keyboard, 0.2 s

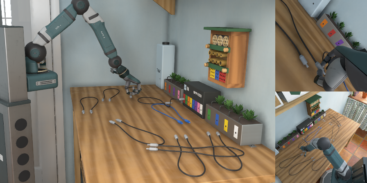R -17 455 1878, 3 100 -6, 94 -1 35, 1, tips 18 35 106, 18 58 107, 7 44 68. Base. Camera 479, 0 22 97, 100 -2 0

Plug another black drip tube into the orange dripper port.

> a27 r1 s35 i6 e11 j1 x1 middle 0 0 -1
